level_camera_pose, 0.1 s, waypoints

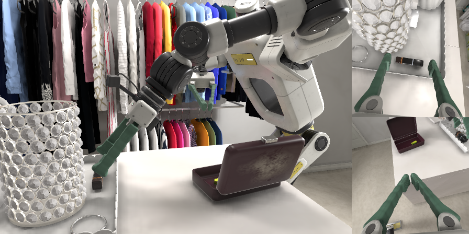R 109 156 881, 9 57 -81, -99 -1 -11, 4. L -167 220 555, -63 76 -14, -22 0 98, 102. Camera 1193, 0 22 98, 100 0 0
R527539470509557419401499489004 L458555389437576486478500598102

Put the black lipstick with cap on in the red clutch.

R527539470509557419401500489007 L456563388438577486477500597102
